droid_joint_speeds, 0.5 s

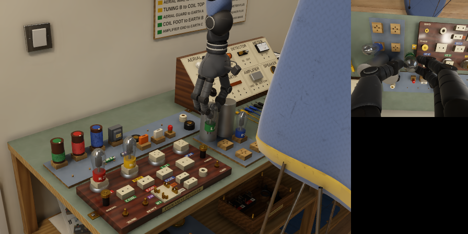R joints 95 40 -114 129 -71 -10 86, 547 -173 164, -1 0 -100, 0 100 0, 28, tips 0 -25 176, 15 26 178, -15 24 177. Torso joints 860. Base. Camera -166 665 670, 65 -62 -44, -68 -73 4

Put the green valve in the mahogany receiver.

[-0.02, -0.45, 0.12, -0.26, -0.01, 0.17, 0.22, 0.91, 0.000, -0.010, 0.007, 0.000, 0.008, 0.006, 0.000, 0.007, 0.004, -0.010, 0.000, 0.000, 0.000]
